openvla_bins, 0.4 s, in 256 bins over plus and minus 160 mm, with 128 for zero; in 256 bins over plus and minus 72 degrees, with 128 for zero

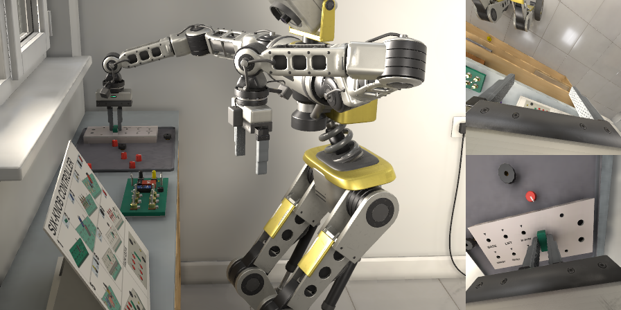R -380 -92 2278, -1 94 33, -100 1 -7, 15. L 36 8 1458, -1 94 33, 34 31 -89, 110. Base. Camera 710, 1 -94 -33

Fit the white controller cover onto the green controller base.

142 91 81 128 141 133 0 128 128 128 128 128 128 255 128 128 128
